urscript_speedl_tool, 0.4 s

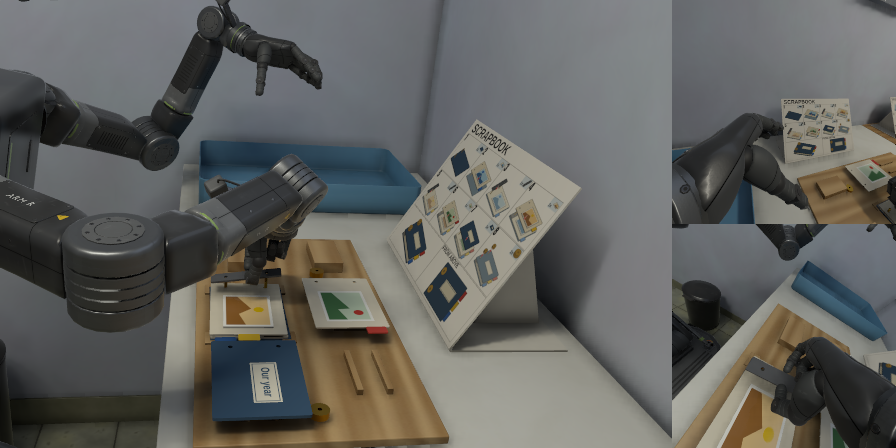R -93 473 966, -16 99 0, -17 -3 98, 10, tips 18 29 107, 18 63 108, 6 45 64, -10 42 57, -22 42 52. L -73 229 1351, 33 66 -68, -94 28 -18, 96, tips 15 12 123, 21 -106 124, 4 -106 125, -13 -107 122, -28 -104 102. Base. Camera 521, 3 36 93, 100 -10 0

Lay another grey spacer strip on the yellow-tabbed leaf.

speedl(in_tool([-0.002, 0.023, 0.009, -0.02, 0.16, -0.01]), a=5) # right
rq_move(255) # right
set_thumb([0.000, 0.000, 0.000]) # right
set_index([0.000, 0.000, 0.000]) # right
set_middle([0.000, 0.000, 0.000]) # right
set_ring([0.000, 0.000, 0.000]) # right
set_little([0.000, 0.000, 0.000]) # right
speedl(in_tool([0.000, 0.000, 0.000, 0.00, 0.00, 0.00]), a=5) # left
rq_move(0) # left
set_thumb([0.000, 0.000, 0.000]) # left
set_index([0.000, 0.000, 0.000]) # left
set_middle([0.000, 0.000, 0.000]) # left
set_ring([0.000, 0.000, 0.000]) # left
set_little([0.000, 0.000, 0.000]) # left
set_base([0.000, 0.000, 0.000])
